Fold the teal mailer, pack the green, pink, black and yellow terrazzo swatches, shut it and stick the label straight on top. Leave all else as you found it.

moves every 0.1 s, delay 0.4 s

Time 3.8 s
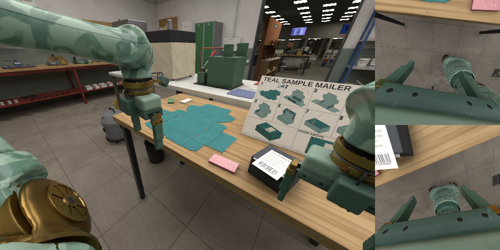C529 R559569285499600501568501426110e595520223 L470558333499600500568501427110e407491299 E547529

hold
R499498499 L500498499
R499493499e497489497 L499493499e501492497
R499487499e493479495 L499487499e501484496
R499481499501500499500e491475494 L498482498501500499500e500478496
R499477499e491473494 L499478498e500475497
R499473499e490470494 L499474499e501473497
R500473499e489470494 L500473500e501474497
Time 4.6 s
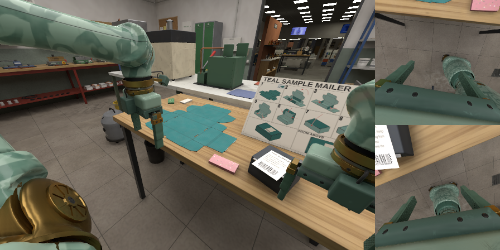C529 R559569285499600500568501426110e595519223 L470557334499600500568501426110e408491298 E547529

R500477499e491474495 L500476500e501477499
R500479500e492477496 L500479500e500478500
R500479500e492477496 L500479499e500478500
R499478500e492477496 L499478499e500478499
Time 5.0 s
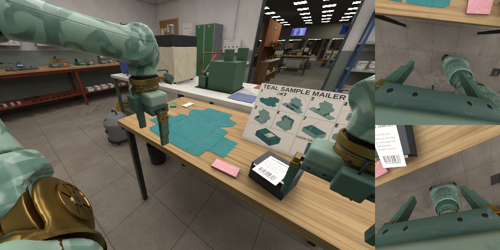C529 R562568288500600501568501426110e594516224 L473556337500600501568501426110e412490300 E547529

R500480499e492478497 L499480499e500479500
R500480499e493478497 L500480500e500479500
R500481500e493479497 L500481500e500479501
R500479500e492478498 L500479500e500478500
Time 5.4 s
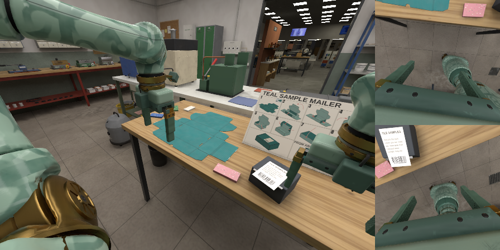C529 R566567291500600501568501426110e594515225 L477556340500600501568501426110e415489303 E547529

R500478500e492478498 L500478500e501478500
R500479500e493479498 L500479499e501479500
R500482500e494480498 L500481500e500480501
R500480500e493479498 L500480500500500500500e501479501
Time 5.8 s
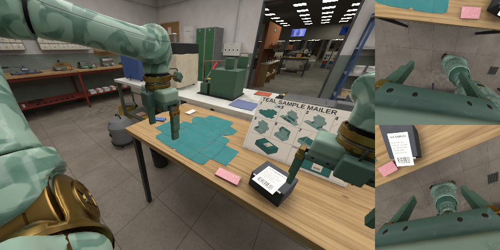C529 R569568294500600501568501426110e593514226 L480557343500600501568501426110e419488305 E547529

R500479500e493478498 L500479500e501479501
R500480500e493478498 L500479500500500500500e501479501
R500482500500500500500e494480499 L501482500e501480502
R500487500e495483499 L501487500e501482504
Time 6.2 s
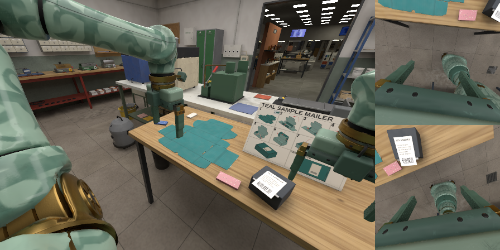C529 R572568297500600501568501426110e593514228 L483557345500600501568501426110e422488308 E547529

R501493500e497489500 L500492500e500488503
R500497500500500501500e499495500 L500497500e500496501
L500499500500500500500e500501500
R500499500500500500500
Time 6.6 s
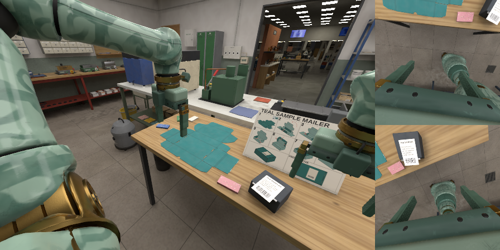C529 R574569299500600501568501426110e592513229 L485557347499600501568501426110e424487311 E547529

R500498499 L500498499
hold
hold
R499500500500500501500
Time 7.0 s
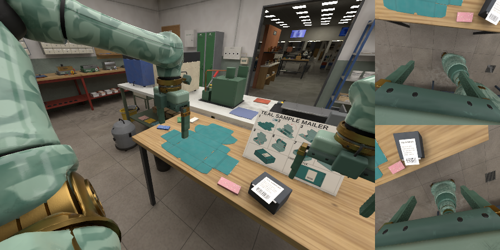C529 R575571300499600501568501426110e592513230 L486559348499600500568501427110e425488312 E547529

R496500502501501503500
R491501503503503505500e502501499
R486502504504505508500e504502497
R482501505504506511500e505505498
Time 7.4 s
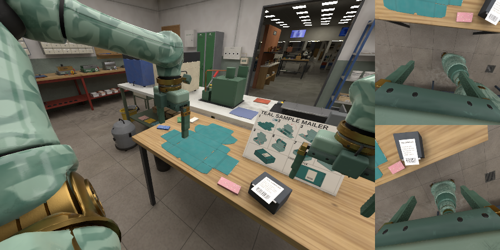C529 R575571300499600501568501426110e592513230 L486559348499600501568501427110e425488312 E547529

R478500507505507515500e506506497
R474499509506510518500e508507495
R470496510506512521500e509509495
R467490511505515525500e510511495
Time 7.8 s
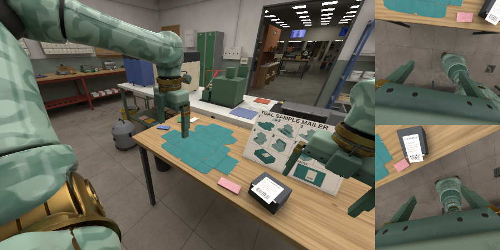C529 R570572302490599505563510423110e593514230 L486559348499600501568501427110e425488312 E547529

R466485513504518528500e511512493
R467479515503521531500e511511492
R469472517501523535500e512513490
R475465518499526539500e512514491
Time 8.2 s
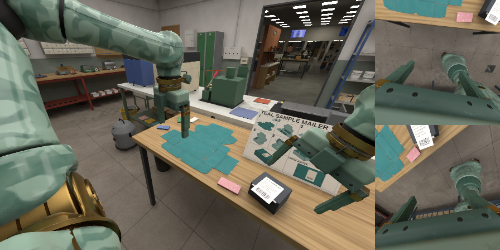C529 R559571306464592517544532416110e596517228 L486559348499600500568501427110e425488312 E547529

R483459520496528542500e513515488
R493456521492530545500e514518489
R506455523489531548500e513517487
R519459523486532550500e513520486
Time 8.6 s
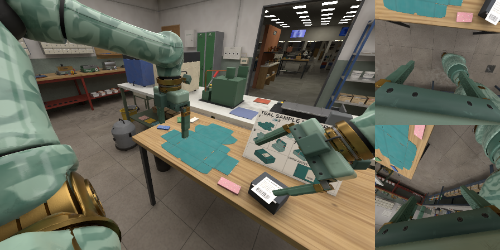C529 R545561313434566536496544410110e600522225 L486559348499600500568501426110e425488312 E547529

R533465523483532552500e512521487
R545474520480532555500e511518486
R554488516478532556500
R560503511476532555500
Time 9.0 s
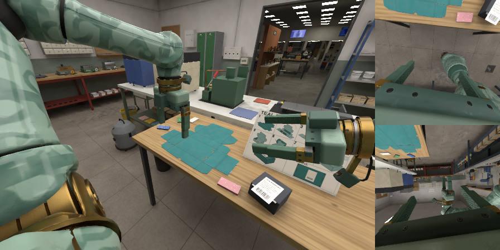C529 R545543323426524564436508423110e606528220 L486559348499600501568501426110e425488312 E547529

R563519505474531555500
R561533497474531555500
R555546488473531553500
R547557478472530550500
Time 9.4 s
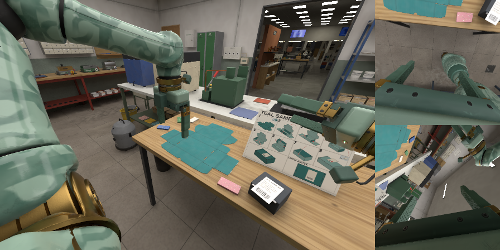C529 R565534331457498590434432467110e610535214 L486559348499600500568501427110e425488312 E547529

R539564469471530546500e505516484
R530567461471530541500e504516485
R522566454471530537500e503514486
R515562449471529532500e503512485
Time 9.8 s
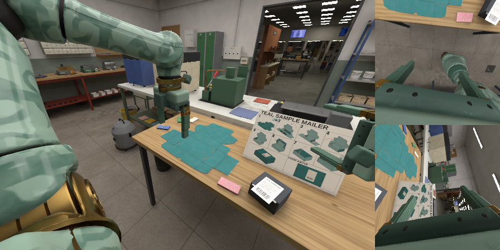C529 R590550328497518598504402518110e614543207 L486559348499600500568501427110e425488312 E547529

R508556445472526527500e502511487
R502549444473524523500e501511488
R498541444474522519500e501509488
R495533445475520516500e500509491
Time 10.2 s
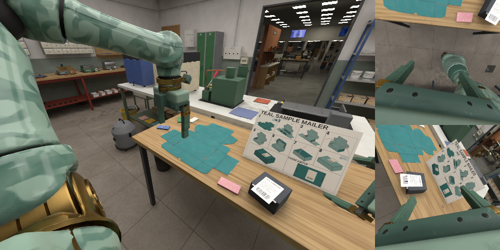C529 R601575313513555583564432536110e616550199 L486559348499600500568501427110e425488312 E547529

R494527448477517513500e500508491
R494521452479514510500e500506491
R494517457481512508500e500505492
R495512462484510506500e500505493
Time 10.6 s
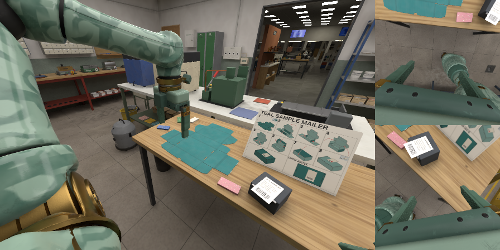C529 R602597289512586550593473524110e616555193 L486559348499600501568501427110e425488312 E547529

R495508468486508504500e500504494
R496505474489506503500e500502495
R497504480491505502500e500502497
R498503485493503501500e500503498
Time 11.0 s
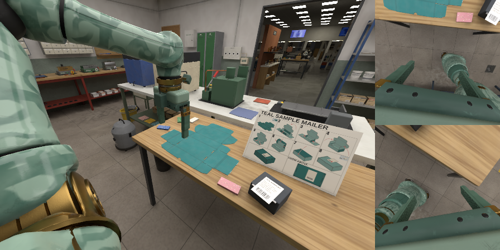C529 R599607266504598518600495506110e616558188 L486559348499600501568501426110e425488312 E547529

R499501491496502501500e500501499
R499500496
R499500499499500500500
hold
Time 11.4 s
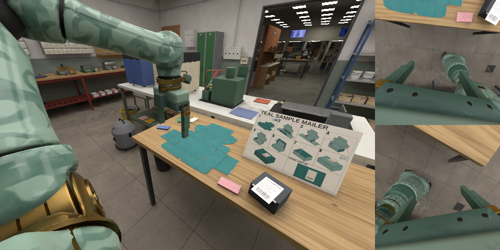C529 R598609256501600504600499498110e616560186 L486559348499600500568501426110e425488312 E547529

hold
hold
R500499499 B501502500
B503506501
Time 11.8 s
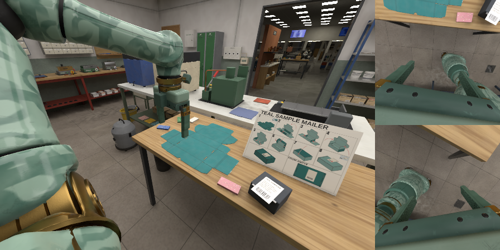C529 R597610254500600500600500496110e616560185 L486559348499600501568501427110e425488312 E547529

B506513503
B510520504
B513526505
B515531506
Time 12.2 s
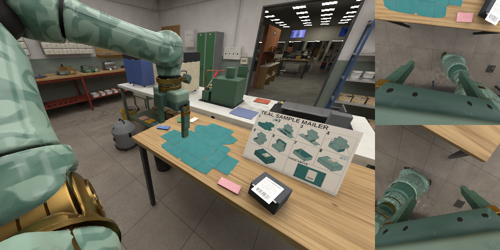C529 R597610254500600500600500496110e616560186 L486559348499600501568501427110e425488312 E547529

B518537507
B521543508
B523547509
B525551510
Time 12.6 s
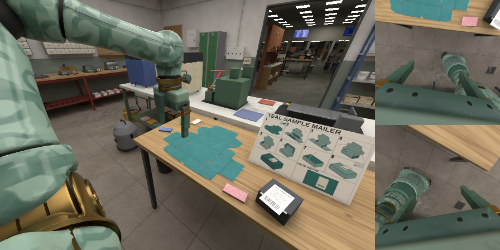C529 R597609254500600500600500496110e616560185 L486559348499600501568501427110e425488312 E547529

B527555510
B528557510
B529559511
B529561512
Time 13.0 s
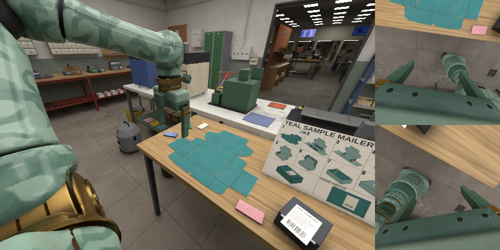C529 R597609254500600500600500496110e617560182 L486559348499600501568501427110e426488309 E547529

B529561512
B530561512
B529560511
B528558511
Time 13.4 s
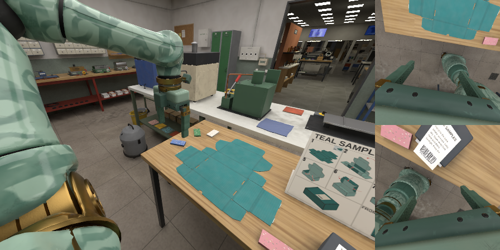C529 R597610254500600500600500496110e617560181 L486559348499600501568501427110e427488309 E547529

B527556511
B526553510
B524549509
B522545508
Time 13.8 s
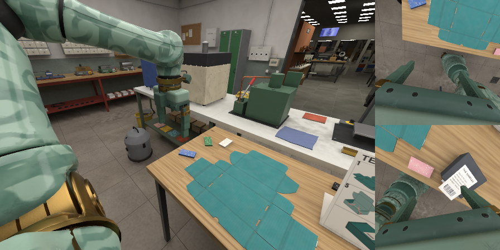C529 R597610254500600500600500496110e617560181 L486559348499600500568501427110e426487308 E547529

B520540507
B517535507
B514530506
B512523504
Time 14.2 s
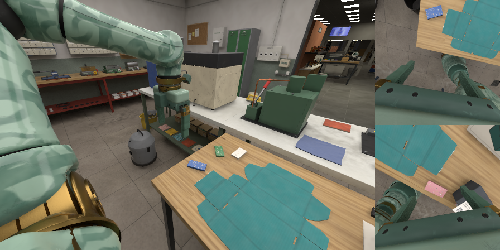C529 R598609254500600500600500496110e617560185 L486559348499600500568501427110e425488312 E547529

B509516503
B505510502
hold
hold
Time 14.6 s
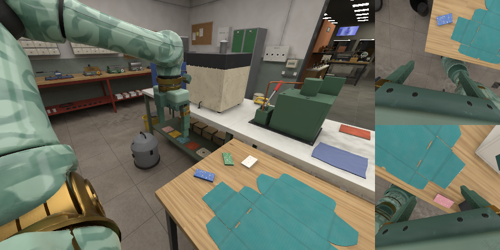C529 R598609254500600500600500496110e617560183 L486559348499600500568501427110e426488310 E547529

hold
hold
hold
hold
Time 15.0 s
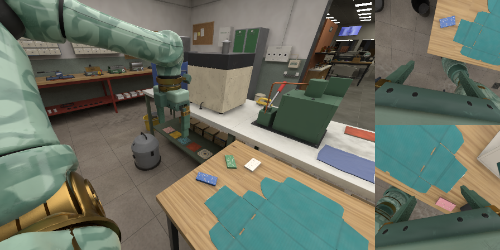C529 R598609254500600500600500496110e616560185 L486559348499600500568501427110e425488312 E547529

hold
E498500
E485501
E461502
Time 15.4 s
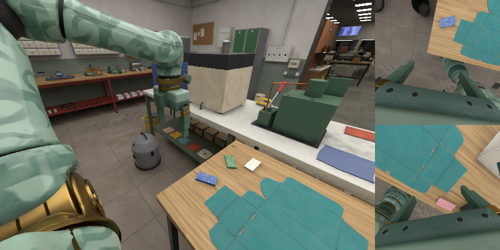C529 R597610254500600500600500496110e616560185 L486559348499600500568501427110e425488312 E547529

E430504
E400506
E374507
E355508
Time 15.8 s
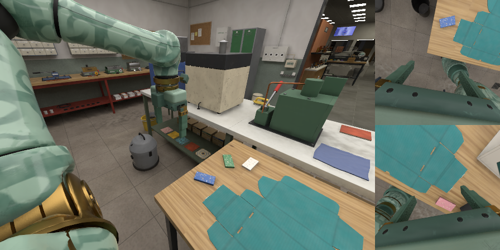C529 R597609257500600500600500500110e618560189 L482559348499600501570501429110e422487309 E545529

E343509
E339510
E344509
E357508
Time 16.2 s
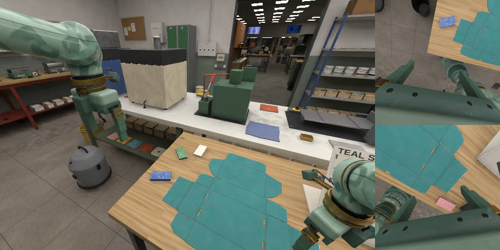C530 R580609290500600500594500535110e623559233 L441558334499600500591501458110e398487278 E525530

E378507
E405506
E437504
hold
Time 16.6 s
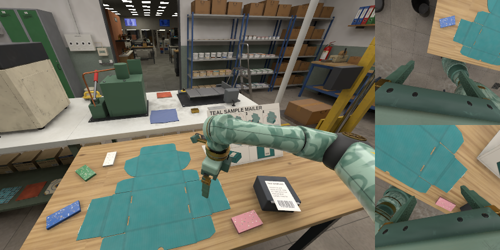C533 R521608327500600500551500586110e591558311 L386557274499600500597501525110e389486203 E485532

hold
hold
hold
hold
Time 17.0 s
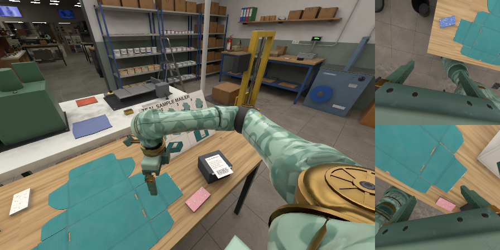C534 R472607327500600500505500600110e541558345 L377557216499600499574501567110e412485155 E458534

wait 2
E509505
E532520
E564541
E596561
E617575
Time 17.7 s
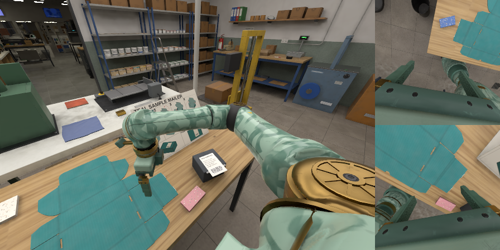C534 R469607326500600500502500600110e538558346 L377557213499600499572501569110e415485153 E456534

E621578
E608569
E578550
hold
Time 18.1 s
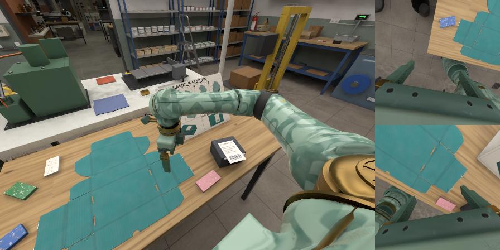C540 R486605330500600500518500598110e556555339 L376554233499600499583501556110e404483168 E466540

hold
hold
hold
hold
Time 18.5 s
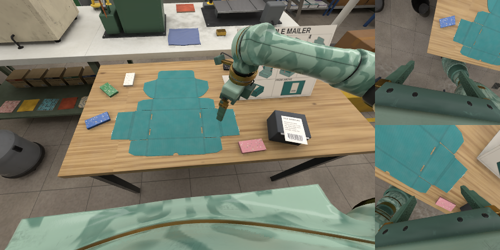C559 R536599328500600500563500578110e602549302 L394548295499600500599501510110e386477224 E494558

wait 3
L497501498500499499500
L493504495500496499500e492507495
L488508493500494498500e486513492
L485513490499492496500e482518490
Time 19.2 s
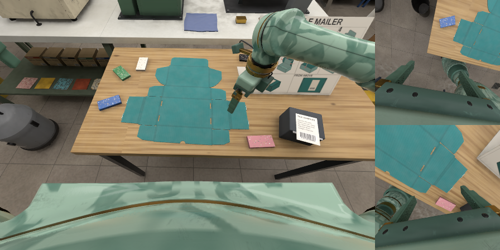C562 R545598325500600500570500571110e609548292 L401547306499600500600501500110e386476237 E500562

L483518488499490495500e478524488
L483523486498489494500e474532487
L486530485497488493500e472540489
L491537486496489493500e473545493
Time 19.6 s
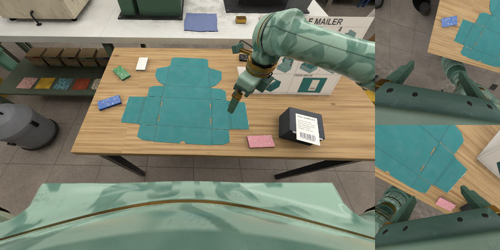C562 R545598325500600500570500571110e609548292 L398549305501600500600499505110e383479235 E500562

L499542489494490493500e474551498
L508545492494492493500e477557505
L518547496494494493500e481561511
L528547501493497494500e486560519
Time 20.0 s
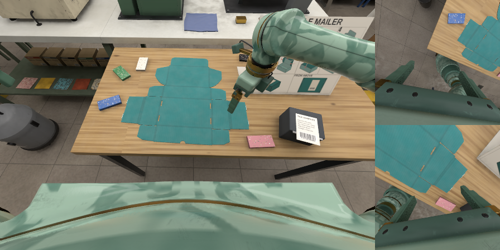C562 R545598325500600500570500571110e609548292 L391559299511599498597490522110e372493230 E500562

L537545505494501496500e492560530
L545540508495504498500e499558537
L550533511497506500500e507552543
L553526513499508503500e513543548
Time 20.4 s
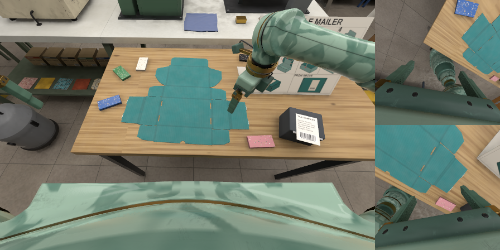C562 R545598325500600500570500571110e609548292 L394579296522597492592482535110e362517231 E500562

L554520513501509505500e519535551
L553514513504510506500e523525550
L549509512506510506500e526518547
L544504511507509507500e527511544
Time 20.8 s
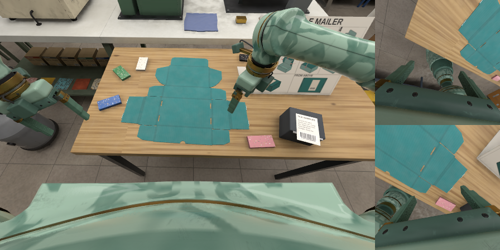C562 R546597325500600500570500571110e609548292 L413596299525595483593481532110e361542246 E500562

L540501509508508507500e527506540
L534500507508508506500e525502534
L528499506507507505500e522499527
L522498505506505504500e519496522
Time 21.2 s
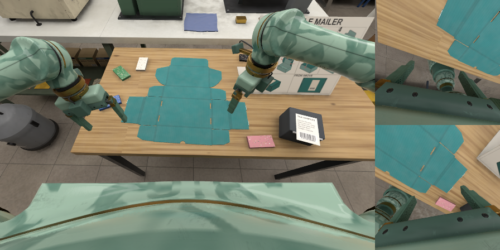C562 R545598325500600500570500571110e609548292 L435603305514598485598488517110e371554268 E500562

L515497503505504503500e514497515
L509498501504503502500
hold
hold
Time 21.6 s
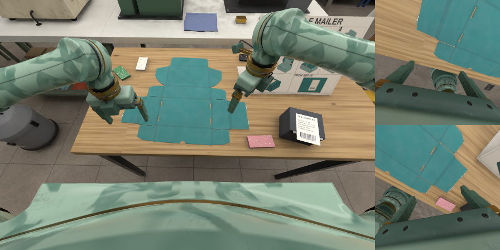C562 R545597325500600500570500571110e609548292 L449604308504600493600496506110e382555284 E500562

hold
hold
R493503503501497502495 L506504497499501500491
R483507507502494504482 L512510493499501500469
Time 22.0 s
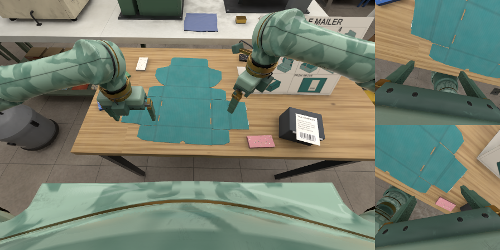C562 R545598325500600500570500571110e609548292 L455603310500600500600500501110e386554288 E500562

R470513512503489507500 L521519488499503500500
R459517516505485510485 L529526483498504500474
R452520519506482512500 L535530480497505500500
R449521521506481513486 L536531479497505500478
